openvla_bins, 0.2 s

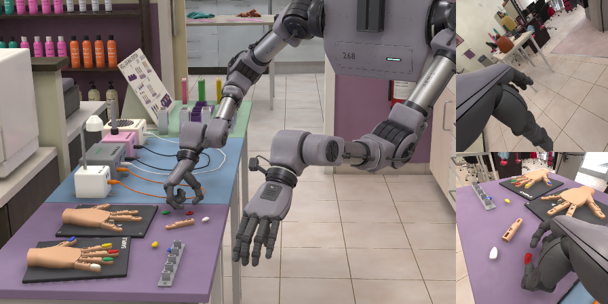R -110 156 1920, 38 92 -11, -84 29 -46, 17, tips 15 24 109, 23 69 110, 5 43 74, -11 40 66, -27 37 59. L 53 194 1379, -9 97 21, 48 -14 87, 96, tips 15 12 123, 26 -105 124, 5 -106 125, -16 -106 122, -40 -102 103. Base. Camera 739, -2 -95 -30

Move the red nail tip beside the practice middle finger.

129 134 128 128 131 131 45 128 128 128 128 128 128 128 128 128 128 128 128 128 128 128 128 128 128 128 128 128 255 128 128 128 128 128 128 128 128 128 128 128 128 128 128 128 128 128 128
